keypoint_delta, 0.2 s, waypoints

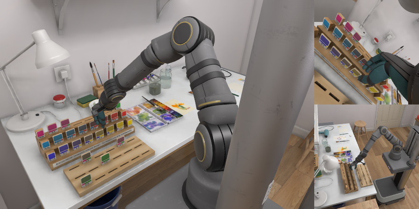R -212 514 748, 0 100 3, -67 -2 74, 20, tips 13 23 105, 18 55 105, 4 56 106. Base. Camera 634, 1 49 87, 100 -2 0

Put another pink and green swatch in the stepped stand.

R561527493503500491497501499t500500500i500500500m500500500 B500500500
